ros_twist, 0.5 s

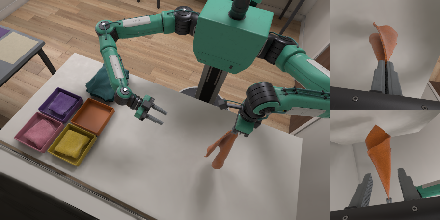R 570 -144 233, -3 94 -33, -100 -3 0, 44. L 585 150 399, 0 0 -100, -100 0 0, 2. Base. Camera 973 9 1049, -47 -17 -86, -40 92 4

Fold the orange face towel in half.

right_twist: {linear: {x: -0.001, y: 0.012, z: -0.001}, angular: {x: 0.04, y: 0.00, z: 0.00}}
right_gripper: {position: 0.044}
left_twist: {linear: {x: -0.027, y: -0.075, z: 0.007}, angular: {x: 0.01, y: 0.00, z: -0.03}}
left_gripper: {position: 0.004}
cmd_vel: {linear: {x: 0.000, y: 0.000}, angular: {z: 0.000}}
